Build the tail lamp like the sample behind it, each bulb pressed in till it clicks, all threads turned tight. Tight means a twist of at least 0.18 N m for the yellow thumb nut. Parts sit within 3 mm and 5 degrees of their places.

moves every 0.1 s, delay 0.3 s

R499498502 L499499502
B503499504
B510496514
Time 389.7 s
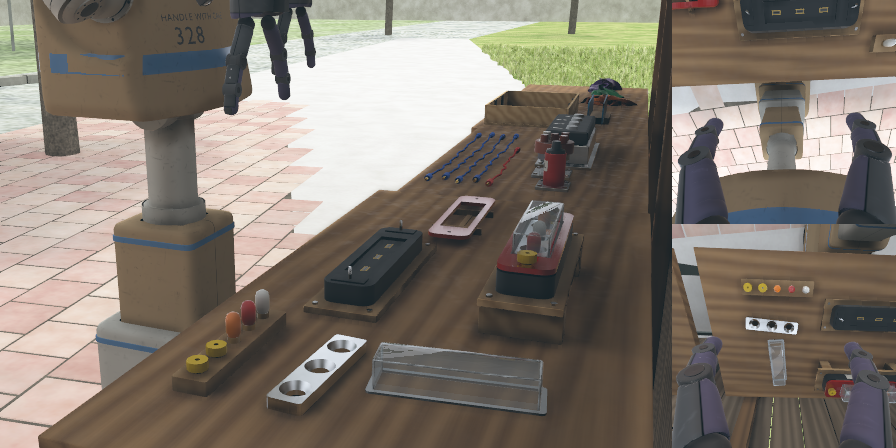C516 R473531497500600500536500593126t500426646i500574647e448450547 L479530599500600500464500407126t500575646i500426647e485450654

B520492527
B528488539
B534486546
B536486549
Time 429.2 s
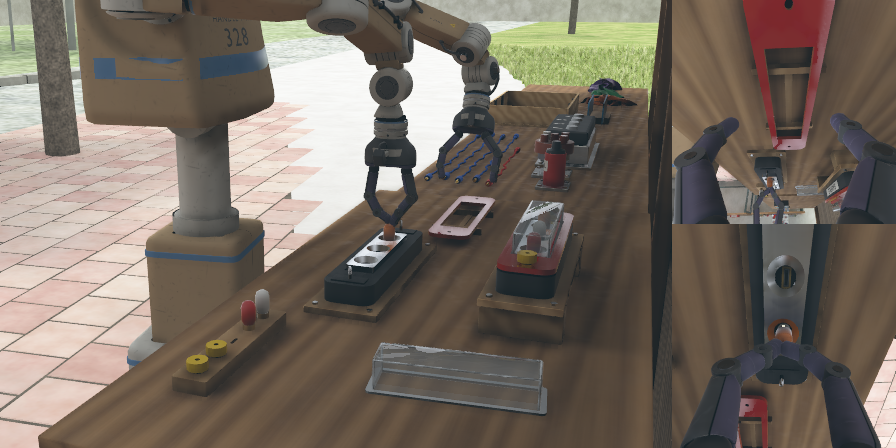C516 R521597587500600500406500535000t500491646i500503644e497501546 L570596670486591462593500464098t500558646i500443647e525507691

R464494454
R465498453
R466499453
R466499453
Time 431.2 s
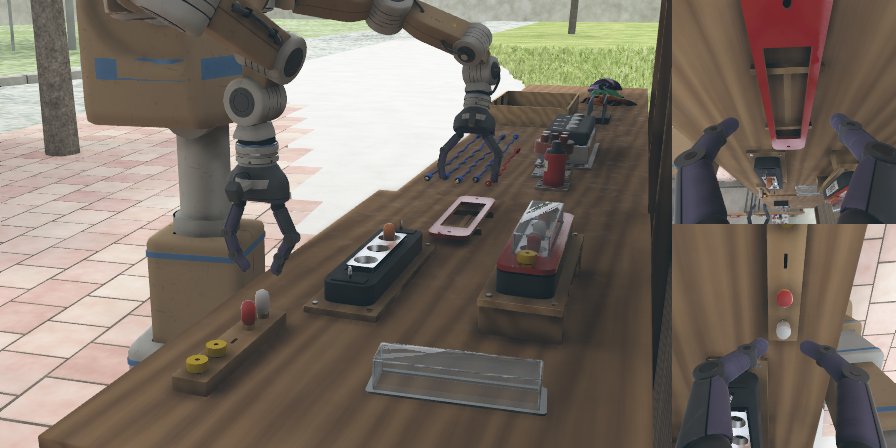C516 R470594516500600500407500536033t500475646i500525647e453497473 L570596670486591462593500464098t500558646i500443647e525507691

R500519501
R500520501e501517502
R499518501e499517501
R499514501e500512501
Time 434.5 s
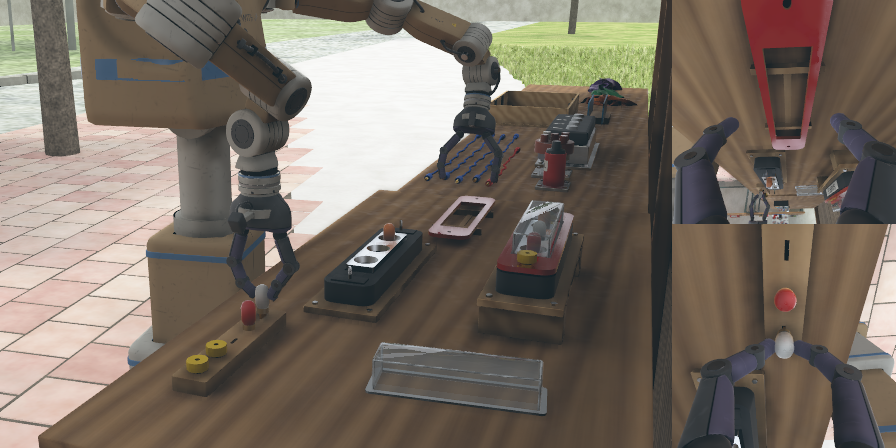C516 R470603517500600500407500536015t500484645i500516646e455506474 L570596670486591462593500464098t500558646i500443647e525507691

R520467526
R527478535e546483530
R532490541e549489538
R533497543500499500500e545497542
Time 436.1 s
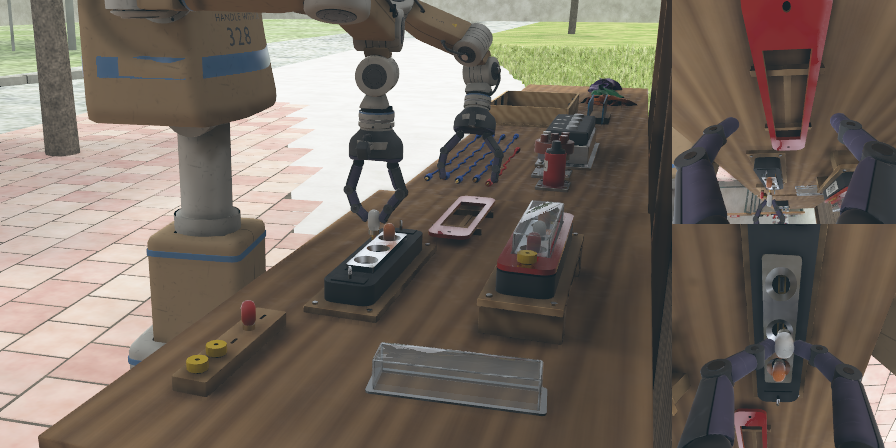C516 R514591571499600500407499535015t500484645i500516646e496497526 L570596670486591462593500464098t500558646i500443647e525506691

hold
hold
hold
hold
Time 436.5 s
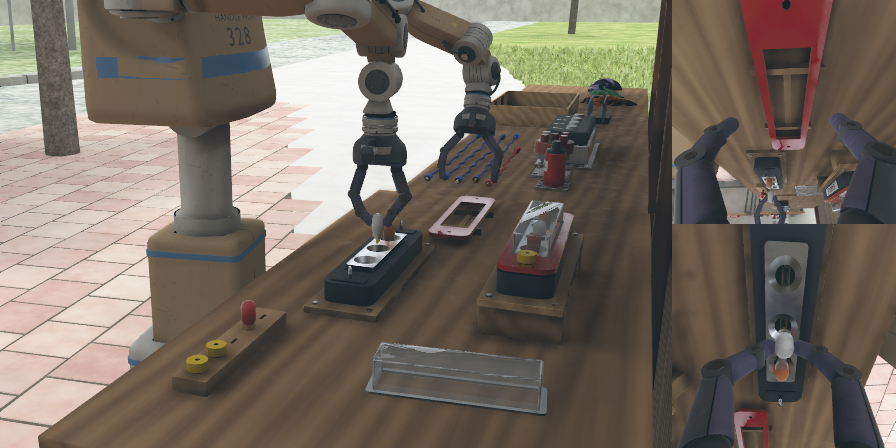C516 R515593572500600500406500535015t500484645i500516646e497499528 L570596670486591462593500464098t500558646i500443647e525506691

R498499498
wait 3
R499507498
R499514498501500501500
R499515498
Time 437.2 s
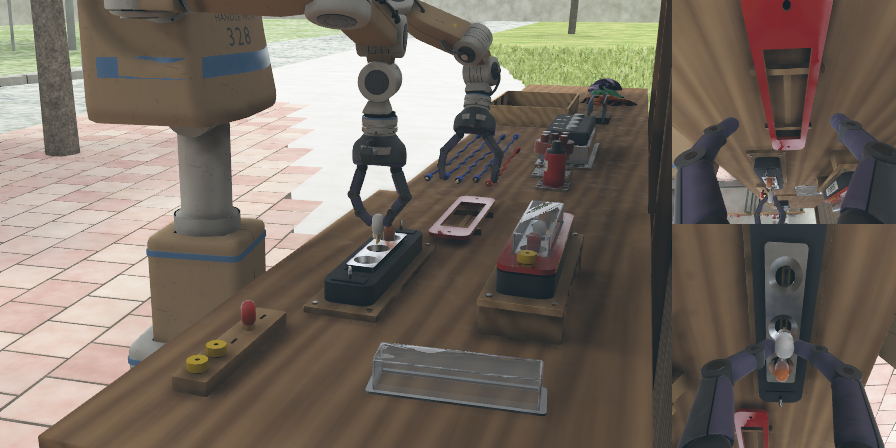C516 R515593572500600500406500535015t500484645i500516646e497499528 L570596670486591462593500464098t500558646i500443647e525506691

R498511499
R498509499
R498508499
hold
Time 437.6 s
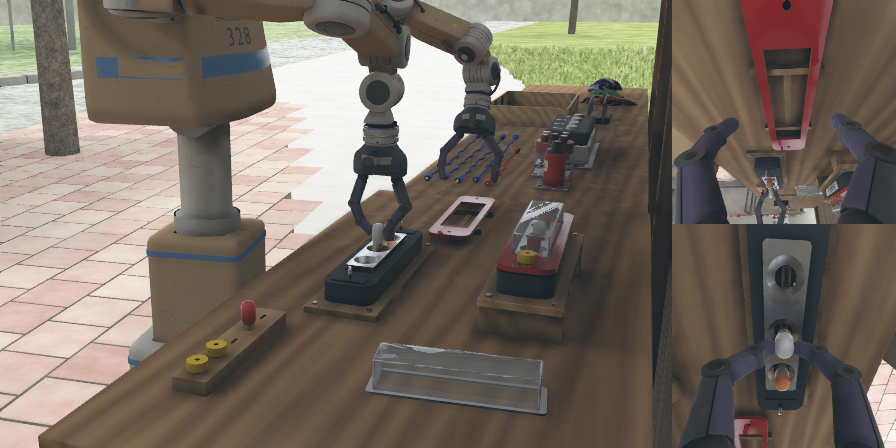C516 R515598571499600501407499535015t500484645i500516646e496502528 L570596670486591462593500464098t500558646i500443647e525506691

R499500500
hold
hold
R498499499t500508497i500486495
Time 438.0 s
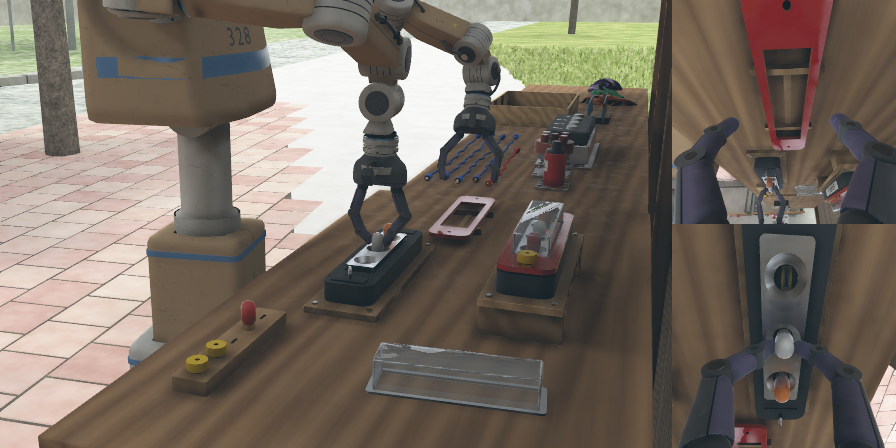C516 R515601571499600501407499536015t500484645i500516646e496504529 L570596670486591462593500464098t500558646i500443647e525506691

Rt500503499i500495499
Rt500499500i500501500
Rt500497500i500503500
Rt500498500
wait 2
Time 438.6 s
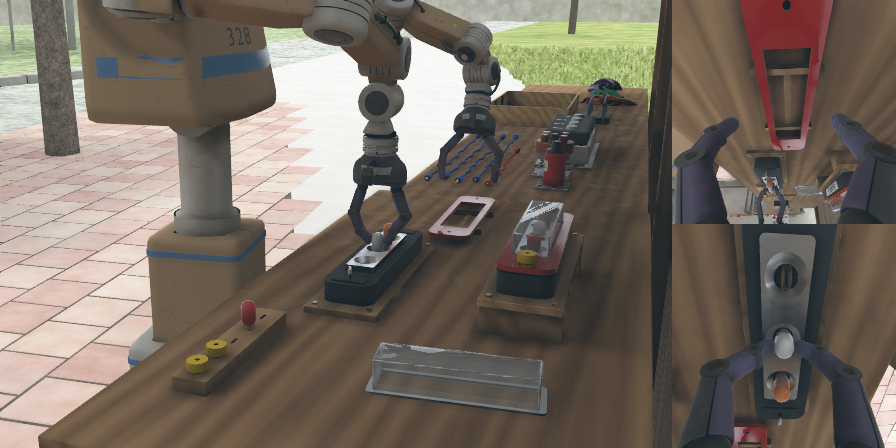C516 R515601571499600501407499535018t500482645i500517646e496504529 L570596670486591462593500464098t500558646i500443647e525506691

Rt500499500i500501500
R499497500t500498501i500501501
R499492499i500502501
R498486499t500504501i500497501
R498484499499501499500t500505500i500495500
R498485498t500505500
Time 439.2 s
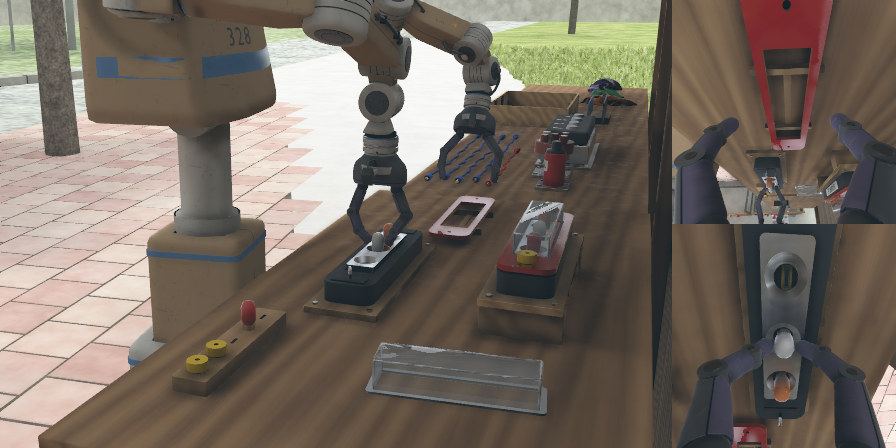C516 R515601572499600501407499535023t500480646i500520646e496504529 L570596670486591462593500464098t500558646i500443647e525506691

R498490499t500505498i500494498
Rt500511496i500485494
Rt500499500i500499500
Rt500502502i500499502
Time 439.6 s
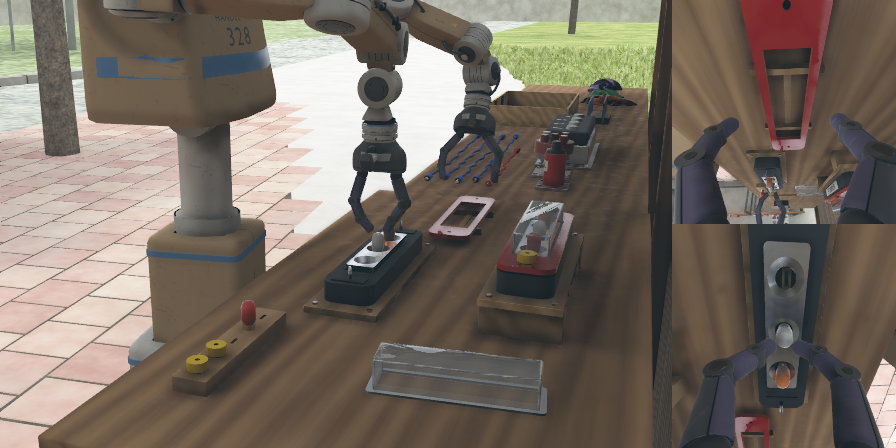C516 R515596571500600500407500536016t500484646i500516647e497501528 L570596670486591462593500464098t500558646i500443647e525506691

Rt500500502i500502503
Ri500498501
Rt500505500i500496500
Rt500505500i500495500
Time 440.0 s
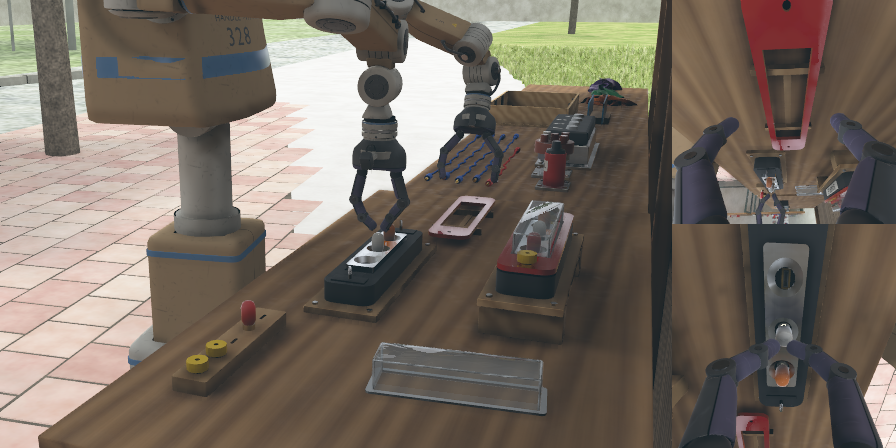C516 R515595571500600500407500536006t500488645i500511645e497500528 L570596670486591462593500464098t500558646i500443647e525506691

hold
Rt500504498i500494497
R499502499t500518490i500474485
R499506499t500514493i500480490
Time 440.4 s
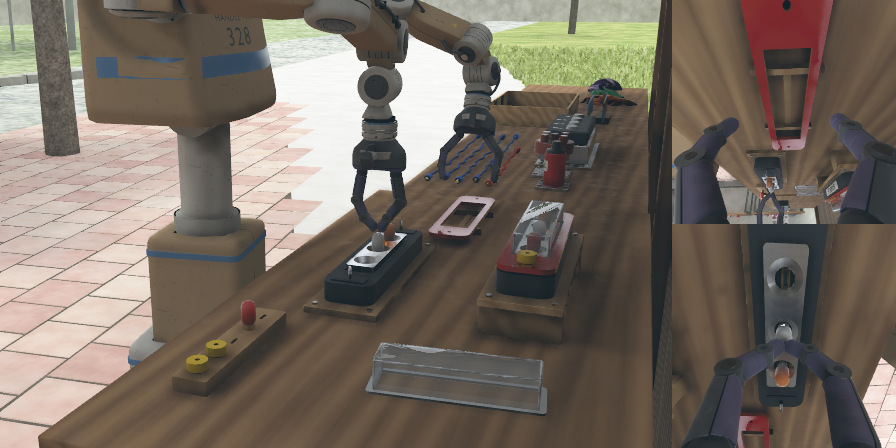C516 R515595571500600500407500536000t500493646i500508647e497500528 L570596670486591462593500464098t500558646i500443647e525506691

R498508499t500507497i500490496
R498509499t500502499i500497499
R498512498t500505498i500494498
R499513499
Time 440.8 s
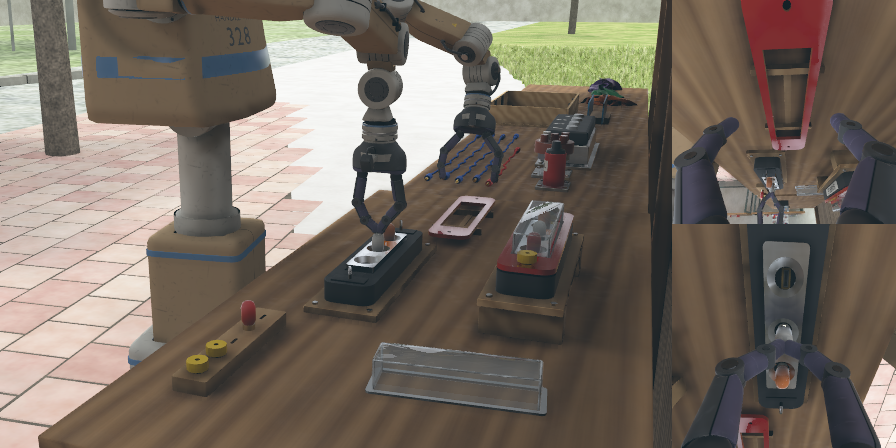C516 R515596571500600500407500536000t500495646i500505645e497501528 L570596670486591462593500464098t500558646i500443647e525506691

R499514499t500506498i500493499
hold
R498513499
hold
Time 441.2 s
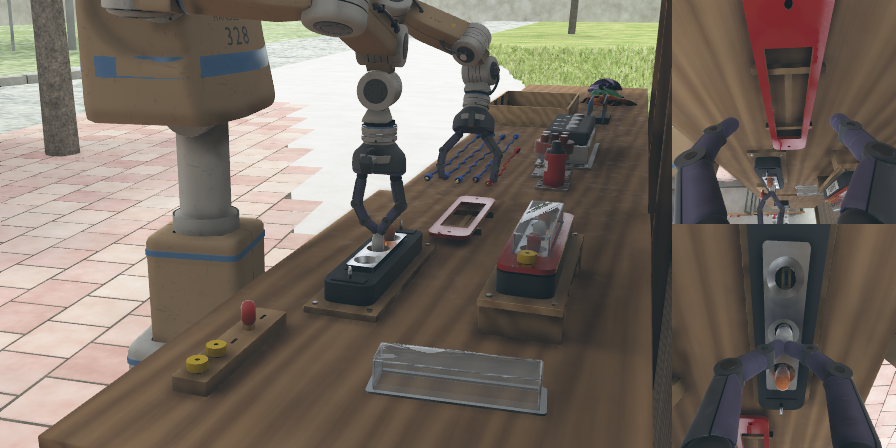C516 R515597571500600500407500536000t500494645i500506644e497502528 L570595670486591462593500464098t500558646i500443647e525507691

R497511499
R497502498t500499500i500499501
R494492494t500489501i500510503
R485484482t500482501i500518503
R475480470t500484500i500517501e492483465
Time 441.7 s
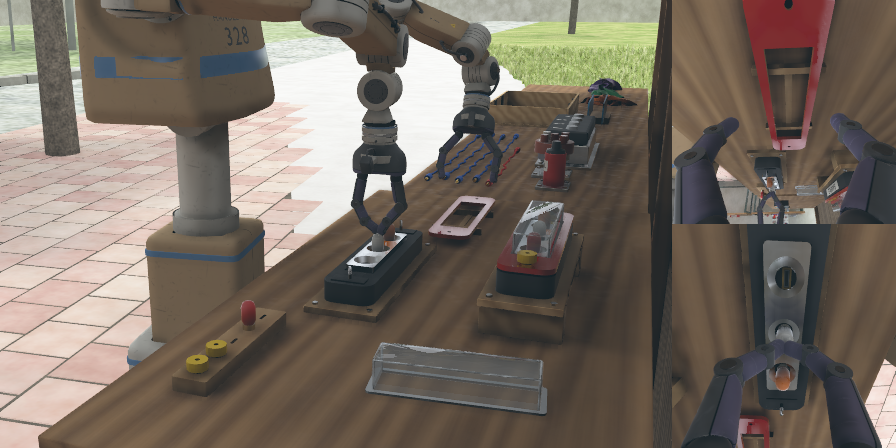C516 R515597571500600500407500536000t500494645i500506644e497502528 L570596670486591462593500464098t500558646i500443647e525507690

R468486461t500490500
R466494457i500505500
R467498456
R467499456
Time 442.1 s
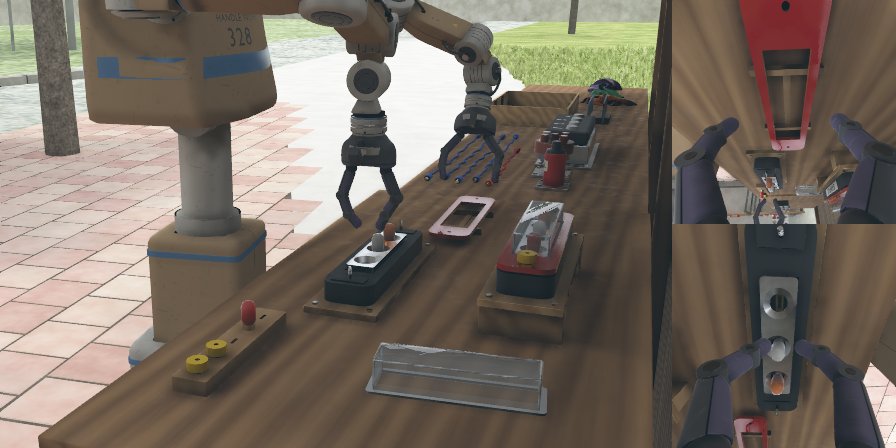C516 R509591563500600500407501536027t500477646i500521646e495498520 L570596670486591462593500464098t500558646i500443647e525506691

R466499456
R465499456
R465499456
R466500457e460499461
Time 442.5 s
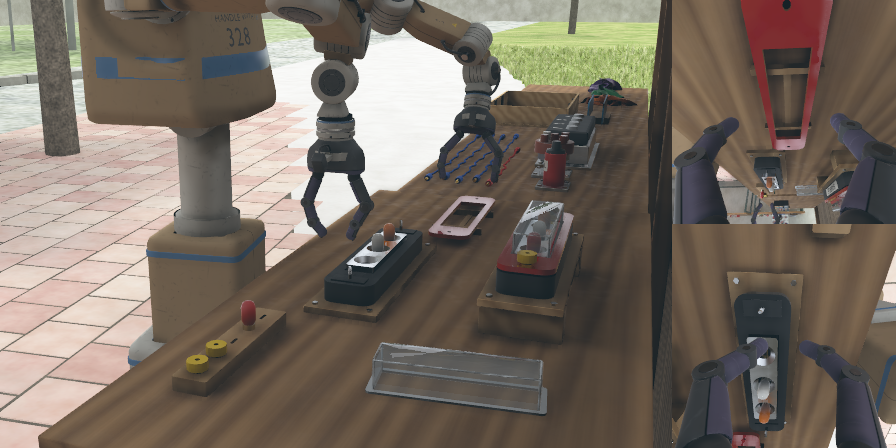C516 R497590547501600500407501536032t500475646i500524647e487496501 L570596670486591462593500464098t500558646i500443647e525507691

R467499456e453497463
R467499457
R467501458
R469503460
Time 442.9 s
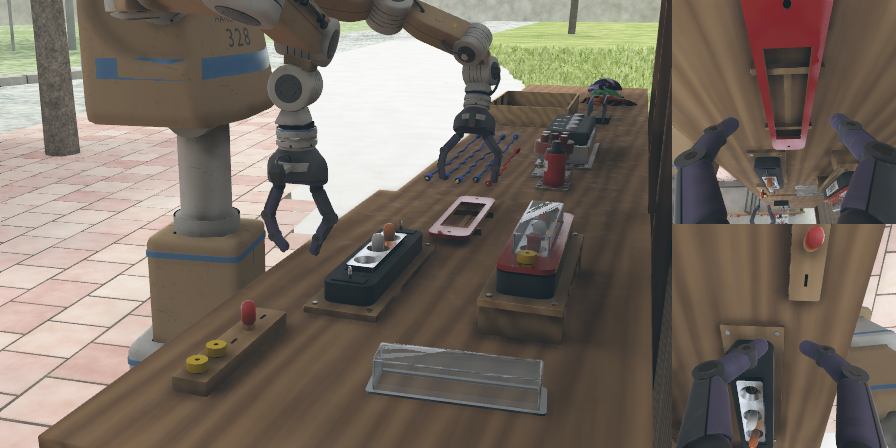C516 R481591526500600500407500536033t500475646i500524647e471496483 L570596670486591462593500464098t500558646i500443647e525507691

R476506469
R483509479
R492506490
hold
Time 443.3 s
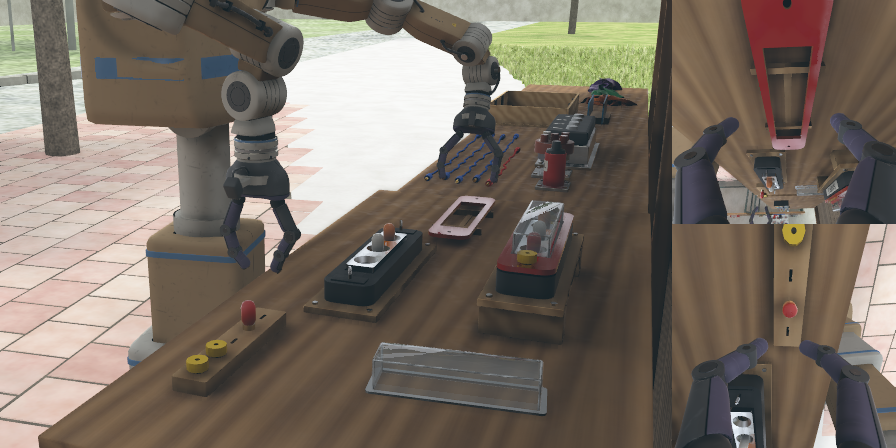C516 R468592509500600500407500536033t500475646i500524647e447497470 L570595670486591462593500464098t500558646i500443647e525507691

hold
hold
hold
hold
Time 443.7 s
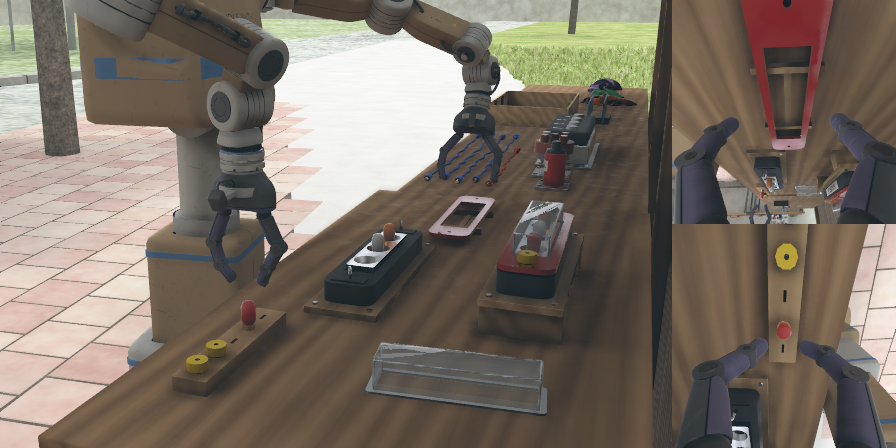C516 R466594505500600500407500536033t500475646i500524647e438499468 L570595670486591462593500464098t500558646i500443647e525507691

R499499502
R500499503
hold
hold
hold
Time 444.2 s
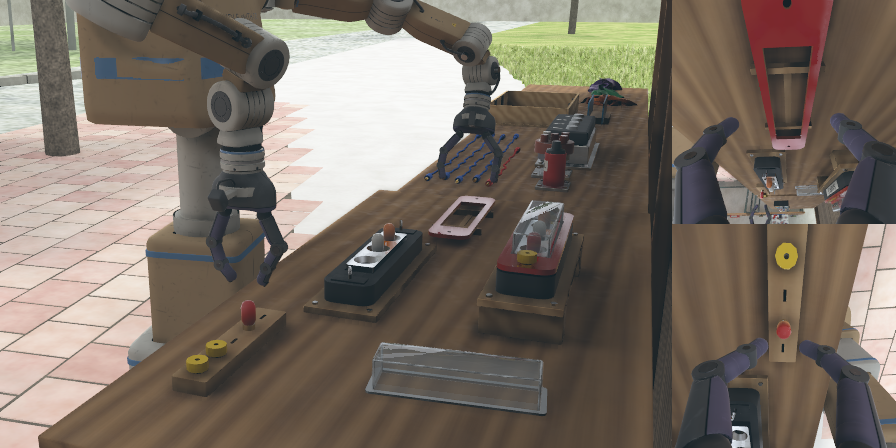C516 R466594505500600500407500536033t500475646i500524647e438499468 L570595670486591462593500464098t500558646i500443647e525507691

R498507500
R498515500
R498519500
R499519500
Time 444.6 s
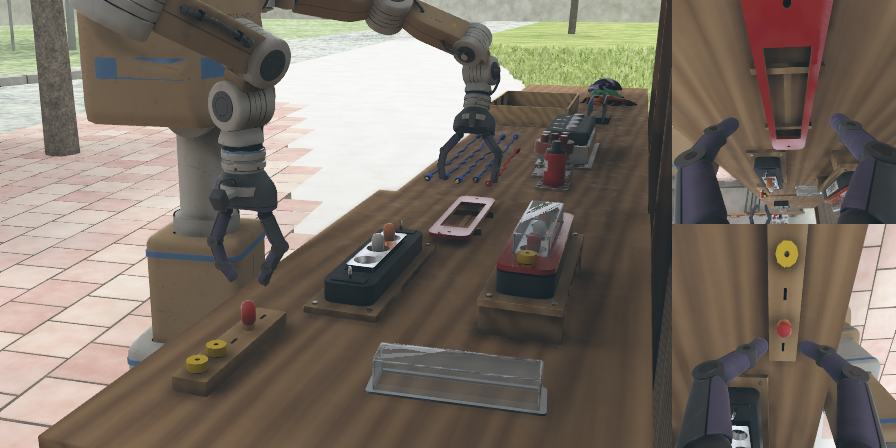C516 R466594506500600500407500536033t500475646i500524647e439499468 L570595670486591462593500464098t500558646i500443647e525507691

R499518500
R499514500
R498508500
R499502501
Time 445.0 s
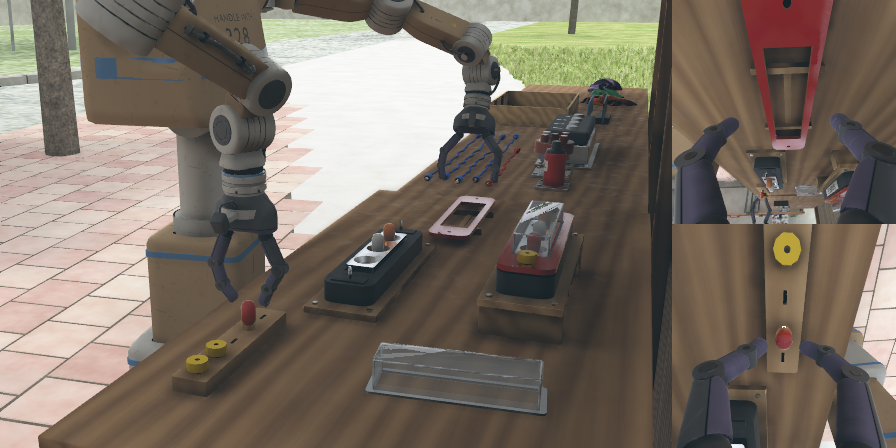C516 R466603506499600500407500536033t500475646i500524647e440502469 L570595670486591462593500464098t500558646i500443647e525507691

hold
Rt500506500i500494500
Rt500512500i500488500
Rt500505500i500497500
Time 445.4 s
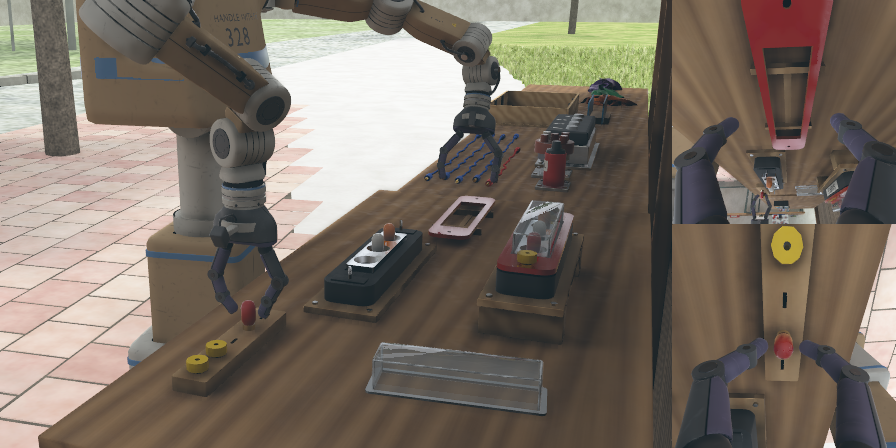C516 R466606506500600500407500536033t500475646i500524647e441504469 L570595670486591462593500464098t500558646i500443647e525507691

Rt500505499i500492498
Rt500508496i500486494
Rt500513495i500480492
Ri500482493
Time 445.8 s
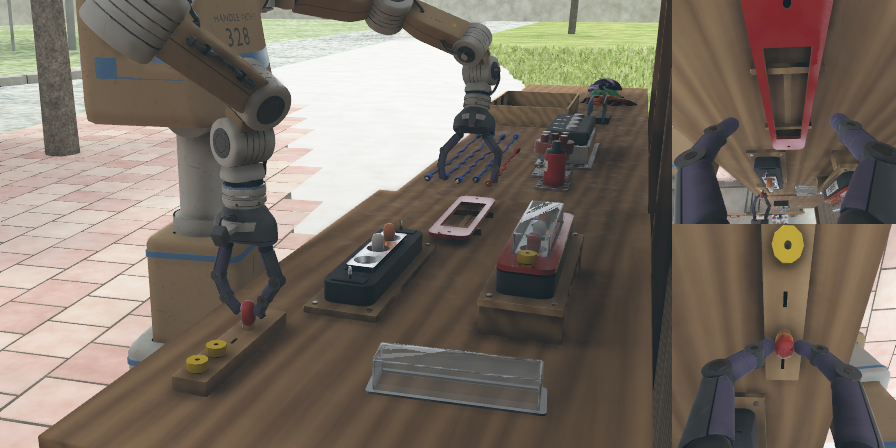C516 R466606506500600500407500536019t500482646i500518647e441504469 L570595670486591462593500464098t500558646i500443647e525507691

Rt500513495
hold
hold
Rt500512495i500482493
R499498501
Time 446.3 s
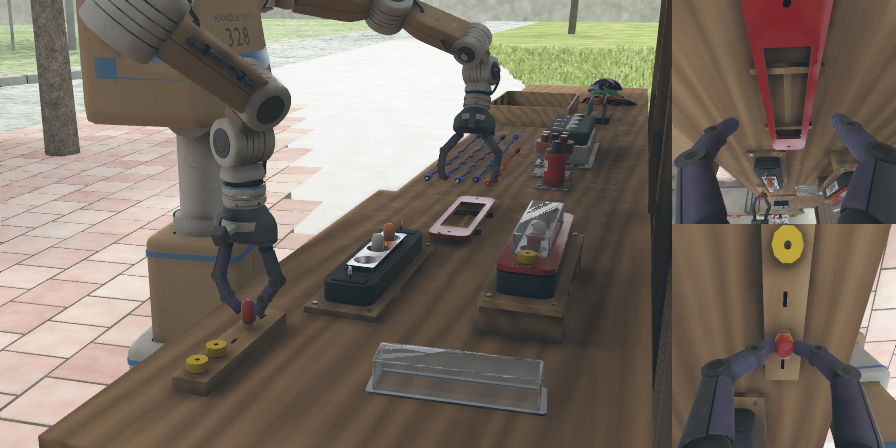C516 R466606506500600500407500536015t500484646i500516646e441504469 L570595670486591462593500464098t500558646i500443647e525507691

R499490500
R499481501
R501475503
R504472507
R511467514
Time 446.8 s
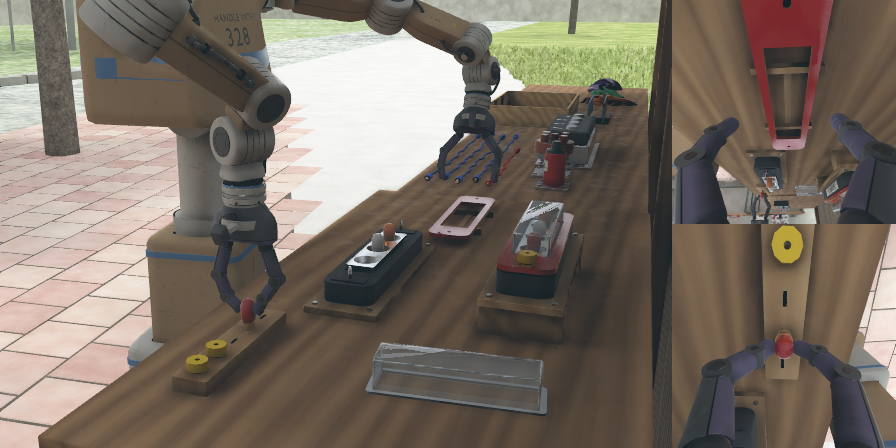C516 R466605506500600500407500536015t500484645i500516646e441504469 L570596670486591462593500464098t500558646i500443647e525507691

R517466522500499500500
R525476531
R530489537
R534496541e560493533
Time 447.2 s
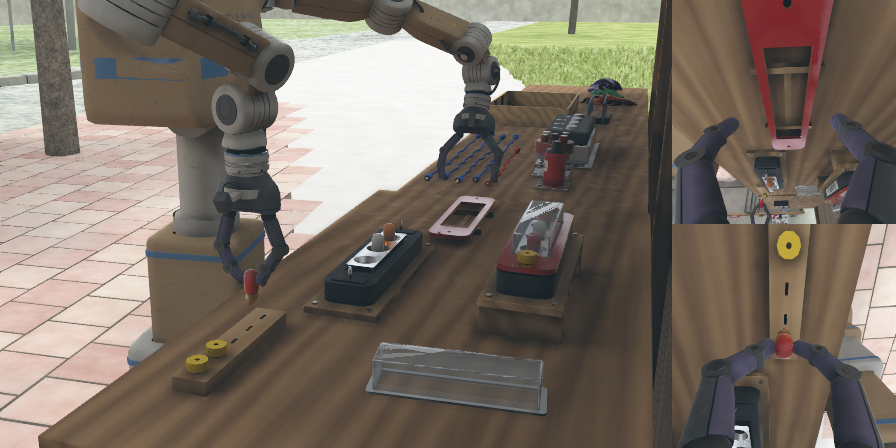C516 R468593508500600500407500536015t500484645i500516646e442499469 L570595670486591462593500464098t500558646i500443647e525507691

R534498542e555491536
R533498541e547493537
R533498541e541497540
R532499540e535498539
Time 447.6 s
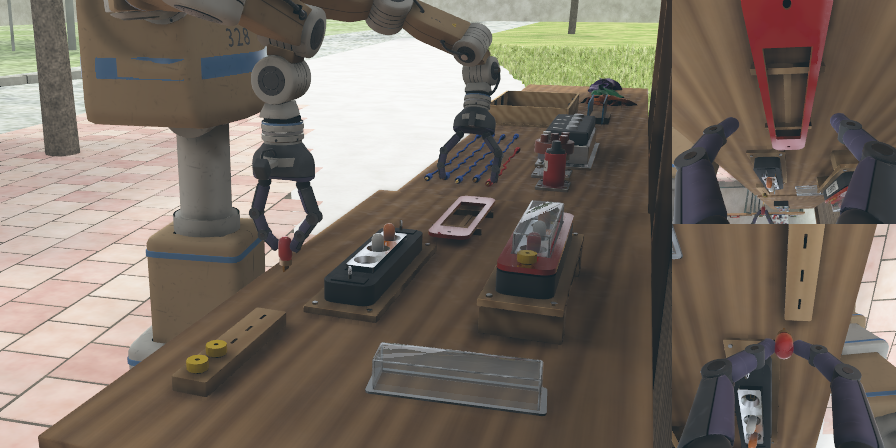C516 R480587522500600500406500535015t500484645i500516646e464495478 L570596670486592462593500464098t500558646i500443647e525507691

R533500540
R533505539
R529509535
R522512527
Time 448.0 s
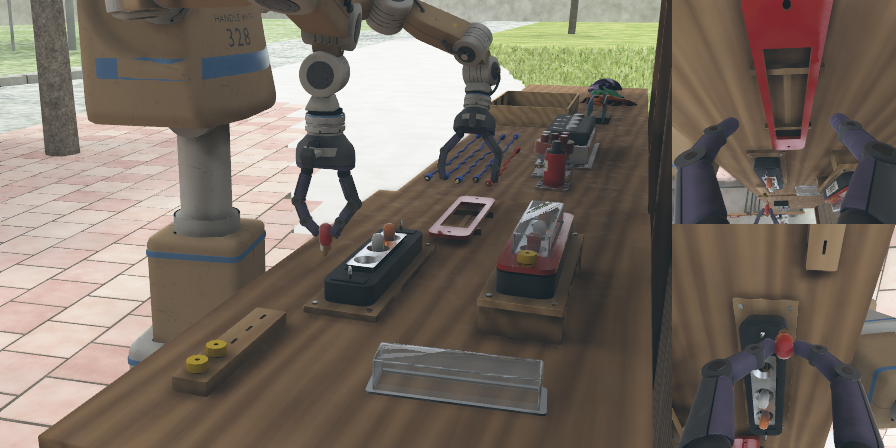C516 R495587539500600499407500536015t500484645i500516646e482493495 L570596670486591462593500464098t500558646i500443647e525506691

R513512517
R505507507
R501502501
hold
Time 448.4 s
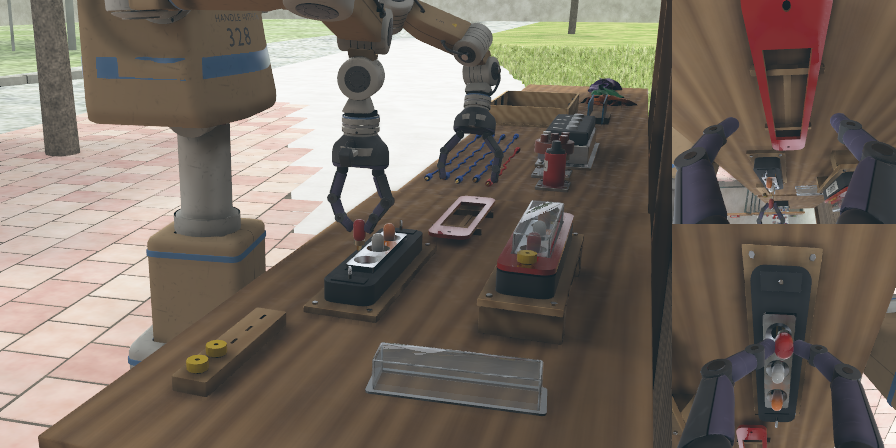C516 R507591554499600500407500536015t500484645i500516646e491496510 L570596670486591462593500464098t500558646i500443647e525506691

hold
hold
hold
R498499498
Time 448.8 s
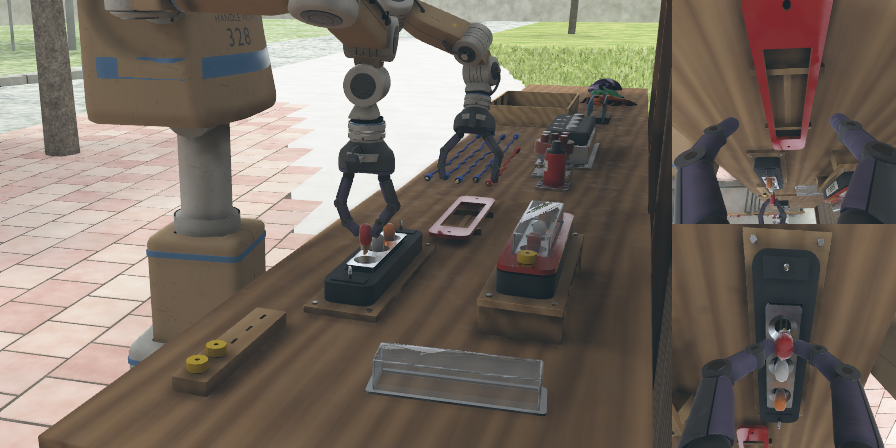C516 R509593556500600500406500535015t500484645i500516646e492498513 L570596670486591462593500464098t500558646i500443647e525506691

hold
R498499498
hold
hold
hold
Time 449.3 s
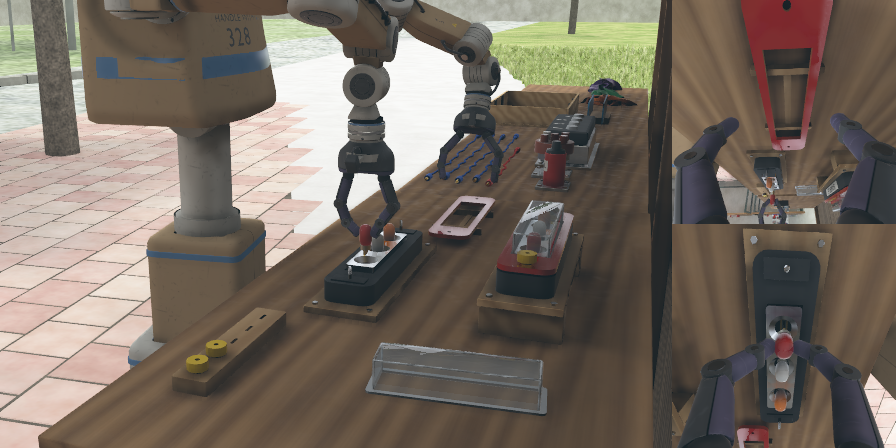C516 R509593556500600500407500535015t500484645i500516646e492498512 L570596670486591462593500464098t500558646i500443647e525507691

R499507499
R499514499500501501500
R499515499
R498512499
R498509499
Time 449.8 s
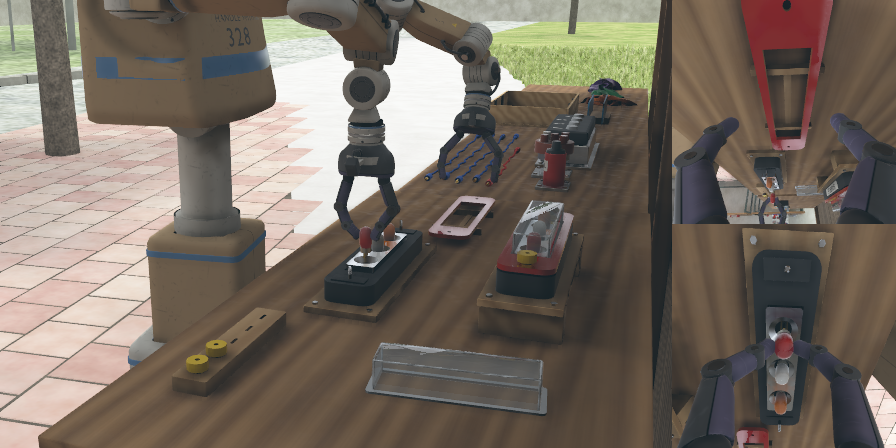C516 R509595556500600500407500536015t500484645i500516646e492498512 L570596670486591462593500464098t500558646i500443647e525506691

R498508499
hold
hold
hold
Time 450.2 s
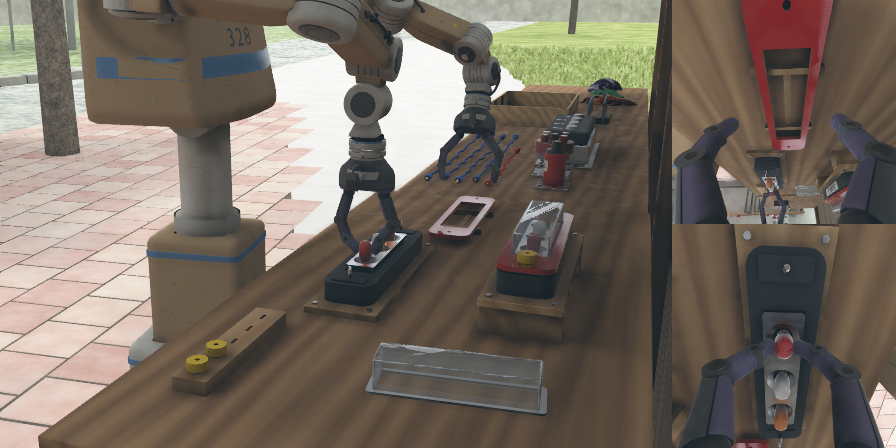C516 R509600556499600500407499536015t500484645i500516646e492502513 L570596670486591462593500464098t500558646i500443647e525507691

Rt500506498i500491497
Rt500501500i500499500
Rt500498500i500502500
Rt500497500i500503500
hold
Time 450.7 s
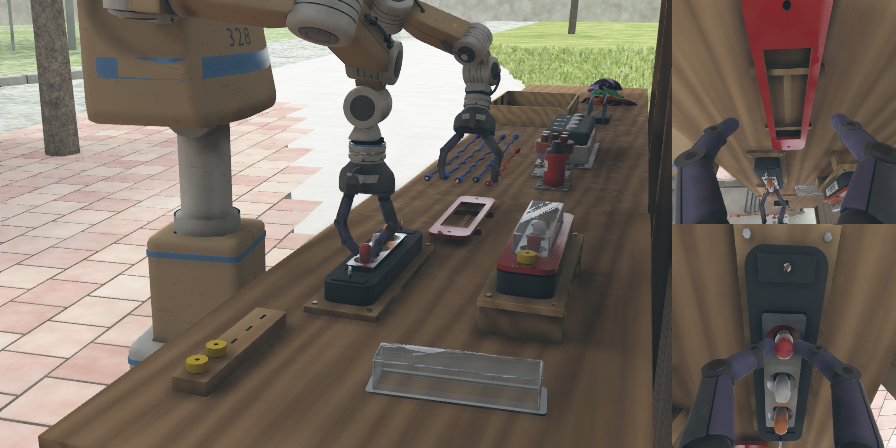C516 R509601556499600500407499536016t500483646i500516646e492503513 L570596670486591462593500464098t500558646i500443647e525506691

hold
R499499500t500499500i500501500
Rt500499500i500501500
Rt500499500i500501500
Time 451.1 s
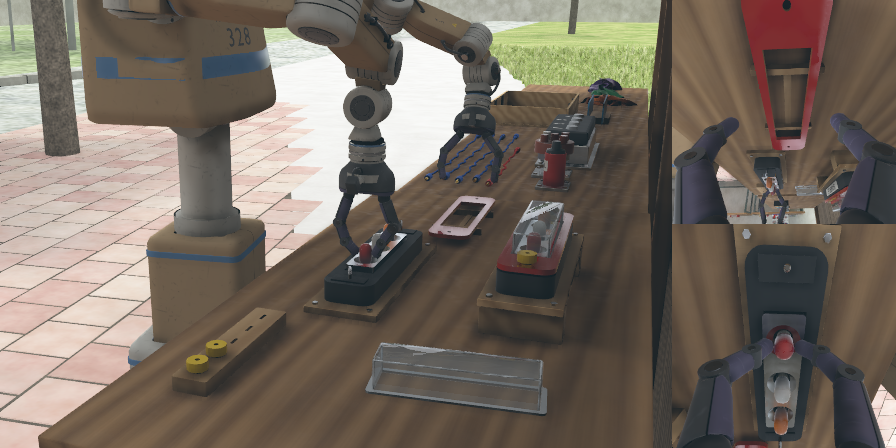C516 R509601555499600500407499536022t500480646i500519646e492503513 L570596670486591462593500464098t500558646i500443647e525507691

Rt500499500i500501500
R498495499
R498489499i500501500
R499484499t500504500i500496500
R499483499
R498487499500500499500t500504500i500495500
Rt500503499i500495498
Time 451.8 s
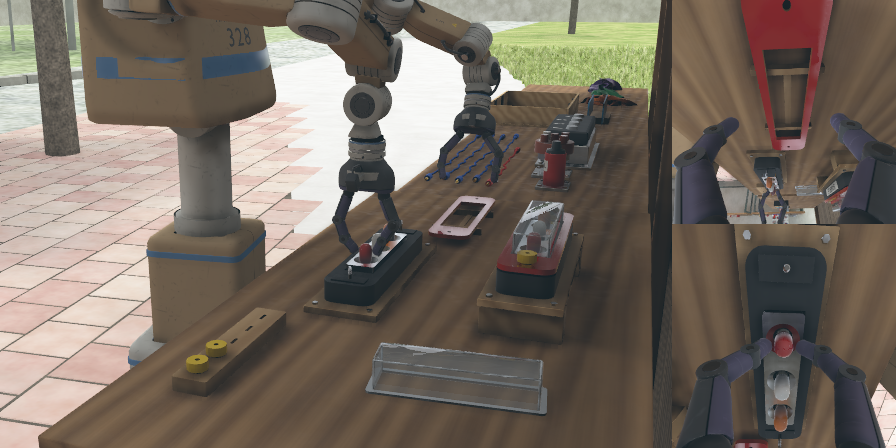C516 R509599556499600500407499536025t500479646i500520646e492502513 L570596670486591462593500464098t500558646i500443647e525507691

Rt500514494i500479491
Rt500505499i500493498
Rt500512495i500482492
Rt500498504i500504505
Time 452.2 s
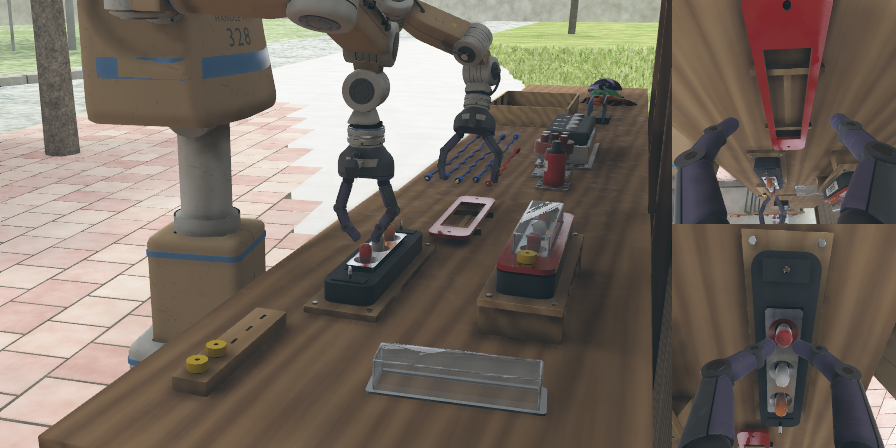C516 R509595556500600500407500536015t500484646i500516646e492499512 L570596670486591462593500464098t500558646i500443647e525507691

Rt500499503
Rt500500503i500503504
Rt500504500i500498501
Rt500505500i500495500
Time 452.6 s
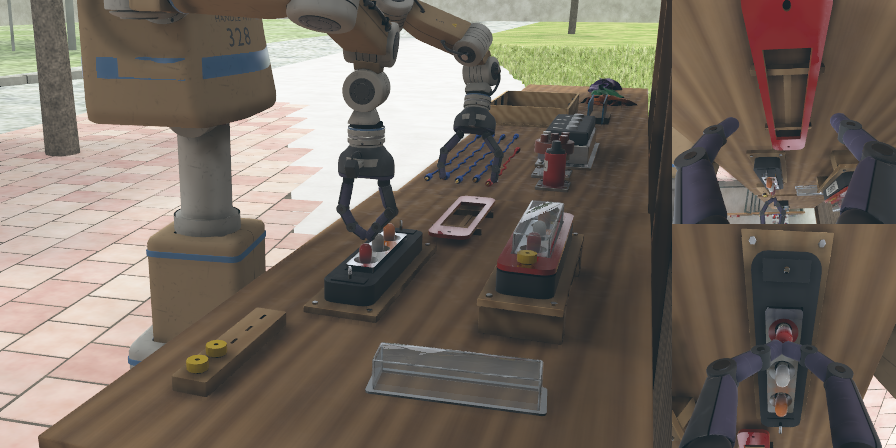C516 R509595555500600500407500536000t500491644i500505643e492499512 L570596670486591462593500464098t500558646i500443647e525507691

R499500500t500515492i500478488
R499504500t500530480i500459468
R498507499t500526484i500463474
R498507499t500518489i500472482
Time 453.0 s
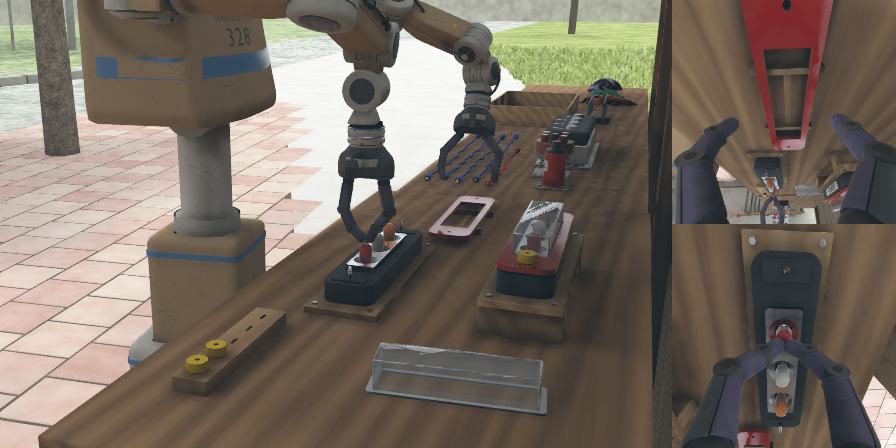C516 R509595555500600500407500536000t500493646i500507647e492499512 L570596670486591462593500464098t500558646i500443647e525507691

R499510499t500511493i500482490
R499513499t500507497i500490496
R499513498t500504499i500494499
Rt500505499
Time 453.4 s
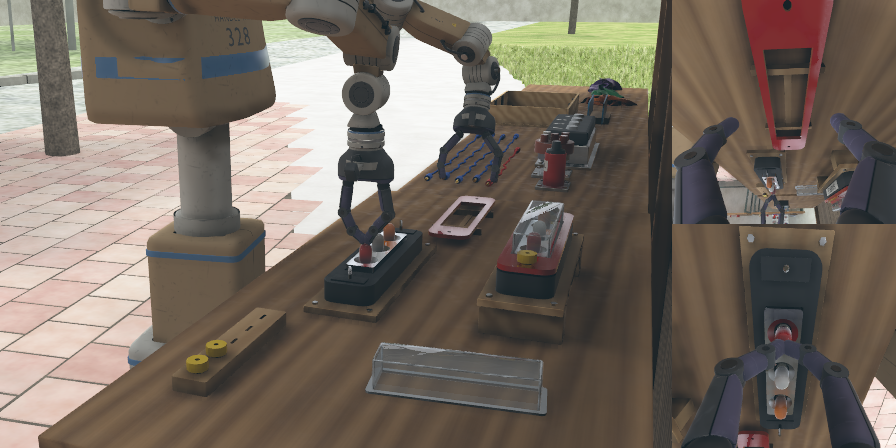C516 R509596556500600500407500536000t500495645i500504645e492500512 L570595670486591462593500464098t500558646i500443647e525507691

hold
Rt500506498
Rt500507498i500493500
R498505497t500503499i500497501
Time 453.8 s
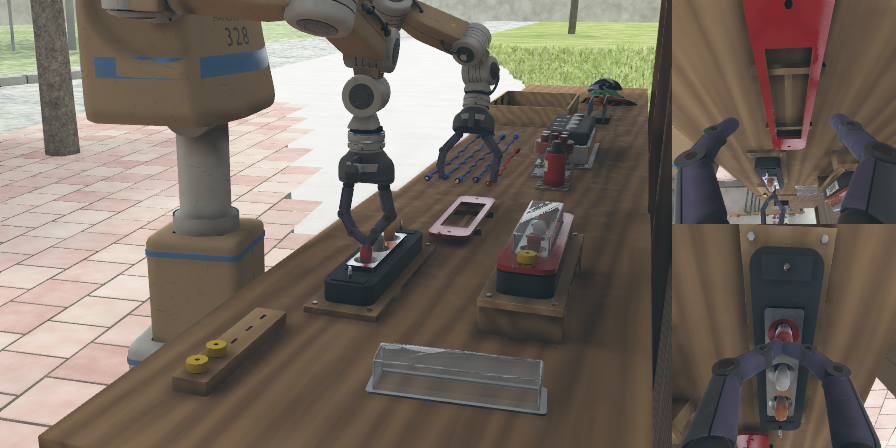C516 R509597556500600500407500536000t500493645i500504643e492501513 L570596670486591462593500464098t500558646i500443647e525507691

R499494495500501500500t500487502i500514504
R501485488500505500500t500470502i500532504e496488490
R503481480501510499500t500466500i500537501e492485482
R503485472501514499500e490488477
R506491465501517498500e486495473
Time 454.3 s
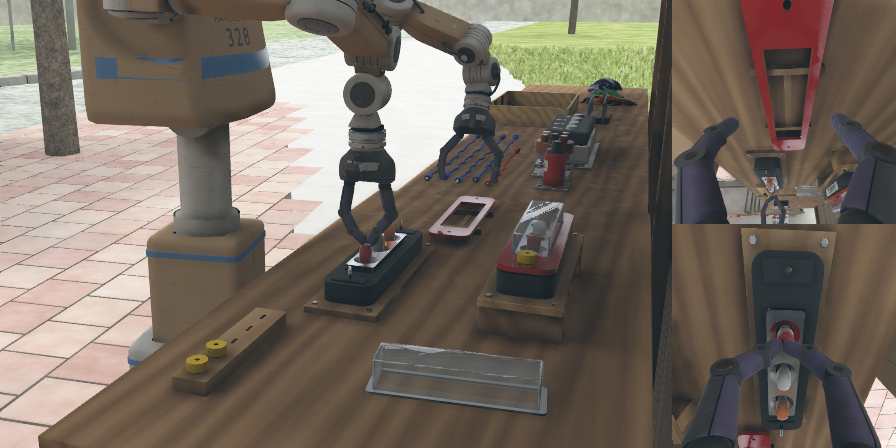C516 R510595555500600500407500537006t500487646i500510646e492500512 L570596670486591462593500464098t500558646i500443647e525507691

R508497461501518498500e484500473
R509499460501519498500e484500475
R509499460501520498500
R509499460500520498500
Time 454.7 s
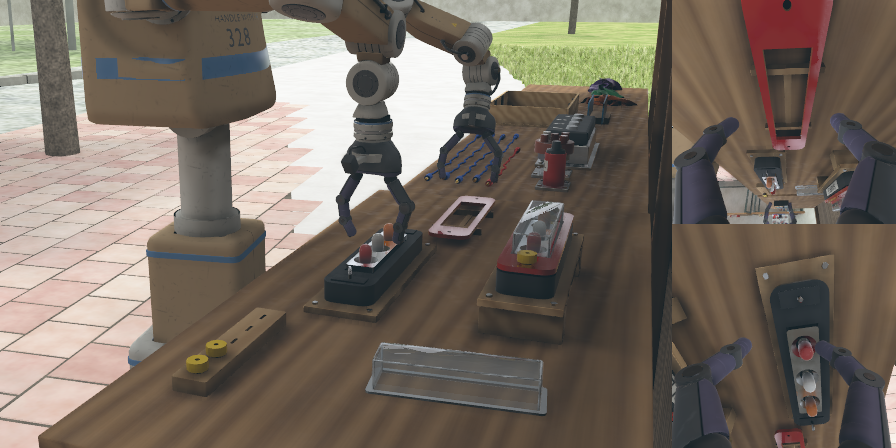C516 R512590542502600501417501556068t500457646i500542647e487496502 L570596670486591462593500464098t500558646i500443647e525506691

R509499461500519498500
R509498459501520498500
R509498459501520498500
R509499459501520498500
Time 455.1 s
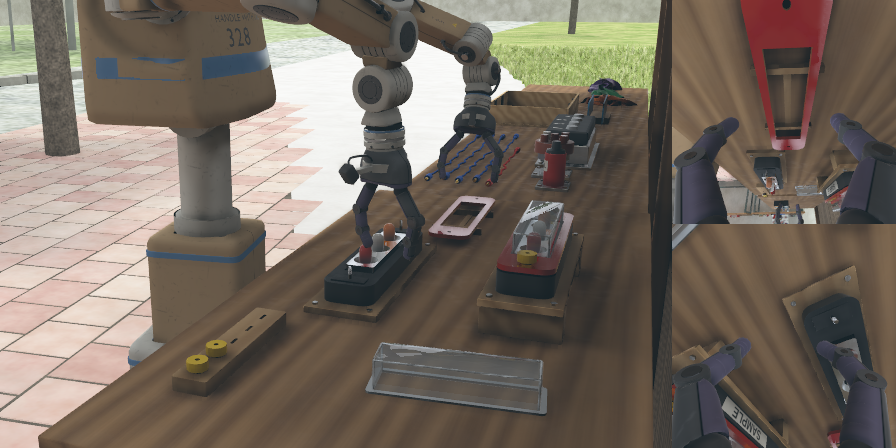C516 R517591525505600501437502577070t500457646i500543646e480496492 L570596670486591462593500464098t500558646i500443647e525507691

R509499460500519498500
R509499460500519498500
R509499460500520498500
R509499461501520498500
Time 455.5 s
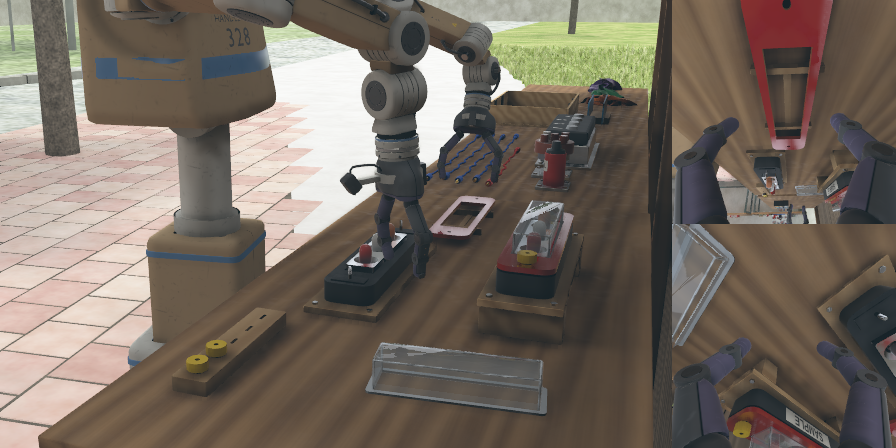C516 R521590509508600501461502592070t500457646i500543646e473496485 L570595670486591462593500464098t500558646i500443647e525506691

R509498461500520497500
R509498460500520497500
R509499462500519498500
R509502462501520498500
